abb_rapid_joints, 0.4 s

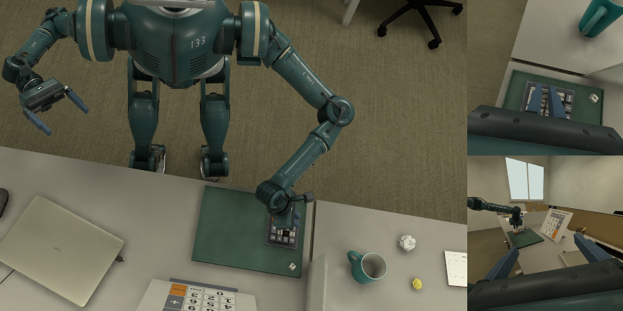R joints -44 27 57 141 -54 60 -72, 284 -285 1016, 68 73 -7, 72 -65 25, 110. L joints 68 50 -82 94 -131 101 124, 496 369 811, 8 52 -85, 99 -16 0, 14. Torso joints 335. Base. Camera 889 55 2117, -42 9 -90, 2 100 9
T_ROB_R: MoveAbsJ [-44.3,27.3,57.2,141.4,-53.6,59.7,-71.9], vmax, fine, tool0;
T_ROB_R: g_MoveTo 110.0;
T_ROB_L: MoveAbsJ [68.2,49.7,-81.7,93.5,-130.6,100.7,123.9], vmax, fine, tool0;
T_ROB_L: g_MoveTo 13.6;
Set_torso [335.0];
Set_base [0.0,0.0,0.0];

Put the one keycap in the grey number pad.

T_ROB_L: MoveAbsJ [67.5,49.7,-81.9,93.5,-131.3,99.7,124.6], vmax, fine, tool0;
T_ROB_L: g_MoveTo 10.0;
Set_base [-0.1,0.2,0.0];
